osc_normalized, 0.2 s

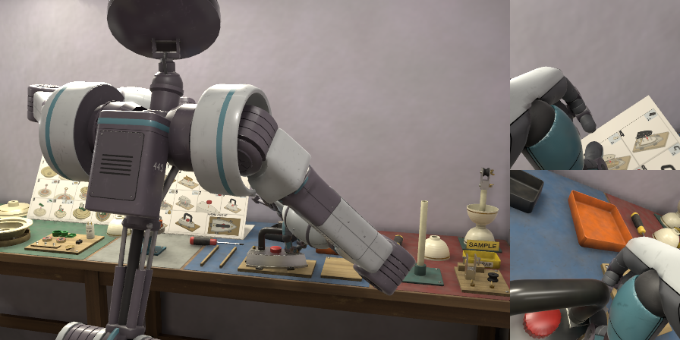R 638 -157 61, 0 1 -100, 88 -48 0, 0, tips 23 45 133, 27 72 135, 9 55 89. L 849 247 343, 36 2 -93, -93 -4 -37, 5, tips 25 -40 134, 26 -77 136, 9 -54 92. Base. Camera -988 -625 677, 92 35 -20, 35 -93 0

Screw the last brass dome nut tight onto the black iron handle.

[0.003, -0.002, -0.003, -0.005, 0.016, 0.307, 1.00, -0.002, -0.006, 0.000, 0.000, 0.006, -0.001, 0.000, 0.000, 0.000, 0.000, 0.000, 0.000, 0.000, 0.000, 0.000, 0.91, 0.000, 0.000, 0.000, 0.000, 0.000, 0.000, 0.000, 0.000, 0.000, 0.000, 0.000, 0.000]
